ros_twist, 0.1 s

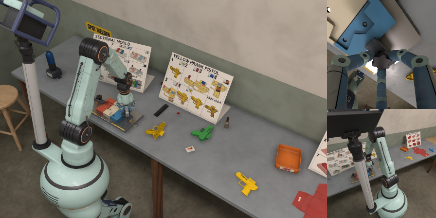R 368 52 77, 0 0 -100, 26 -96 0, 29, tips 0 -22 146, 19 12 146, -19 12 146. Base. Camera -675 -955 1444, 59 42 -68, 58 -82 0

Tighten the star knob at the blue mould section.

twist: {linear: {x: 0.001, y: 0.004, z: 0.000}, angular: {x: 0.00, y: -0.01, z: -2.24}}
gripper: {position: 0.014}
thumb: {thumb_x: 0.000, thumb_y: 0.000, thumb_z: 0.000}
index: {index_x: 0.000, index_y: 0.000, index_z: 0.000}
middle: {middle_x: 0.000, middle_y: 0.000, middle_z: 0.000}
cmd_vel: {linear: {x: 0.000, y: 0.000}, angular: {z: 0.00}}
